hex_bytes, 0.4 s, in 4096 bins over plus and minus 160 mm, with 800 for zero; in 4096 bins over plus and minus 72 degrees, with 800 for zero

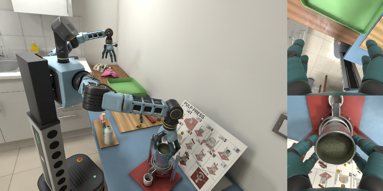R 150 549 555, 0 100 0, -71 0 70, 61, tips 19 -38 130, 19 39 131, -19 39 131, -19 -38 131. L -273 376 1425, 0 100 0, 75 0 -66, 112, tips 19 66 131, 19 -66 131, -19 -66 131, -19 66 131. Base. Camera 1508, 4 45 89, 100 -10 0

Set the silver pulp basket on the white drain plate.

7FD7F882280080080096D800800800800800800800800800800800800800800800800800800000800800800800800800800800800800800800800800800
